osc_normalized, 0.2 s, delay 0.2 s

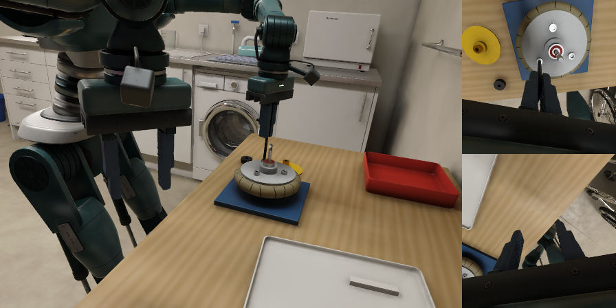R 307 -410 182, 0 0 -100, -77 -64 1, 49. L 435 -41 144, -1 -1 -100, -52 -85 1, 5. Base. Camera 463 -737 371, -14 91 -38, 98 17 6

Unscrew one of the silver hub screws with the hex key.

[0.000, 0.000, 0.000, 0.000, 0.000, 0.000, 0.12, 0.002, -0.015, 0.000, 0.012, 0.016, 0.697, 1.00, 0.000, 0.000, 0.000]
